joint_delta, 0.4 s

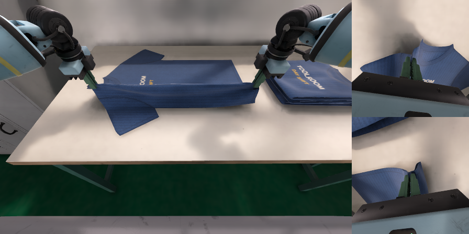R joints 134 41 -104 75 -83 81 122, 639 -311 894, 11 0 -99, -99 0 -11, 4. L joints 122 43 -84 76 -94 91 -57, 634 317 892, 10 -1 -99, 99 1 10, 4. Torso joints 334. Base. Head 0 52. Camera 213 0 1227, 62 0 -79, 0 -100 0

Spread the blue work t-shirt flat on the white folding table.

R507500503499497501505496 L507499504498498501499497 B500500500
